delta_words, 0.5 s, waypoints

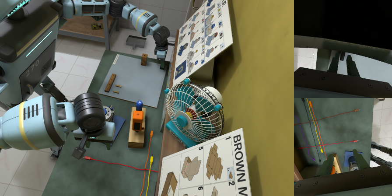R -102 653 273, 1 100 -1, -100 1 7, 58. L 181 887 916, 19 98 -4, -22 0 -98, 22. Base. Camera 943, 7 81 59, 100 -9 0

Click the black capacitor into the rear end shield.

R left 32 near 41 tipleft 1 L right 0 tipaway 0 B500500500
